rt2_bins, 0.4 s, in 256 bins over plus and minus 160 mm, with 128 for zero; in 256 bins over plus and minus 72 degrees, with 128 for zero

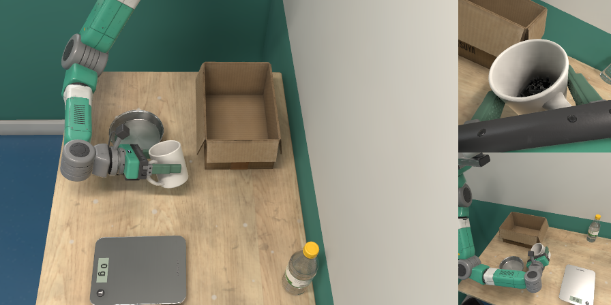R 412 35 120, -17 94 -30, 80 31 52, 77. Camera 1082 84 1163, -55 8 -83, 5 100 6

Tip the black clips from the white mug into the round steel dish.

0 94 108 125 134 110 133 100
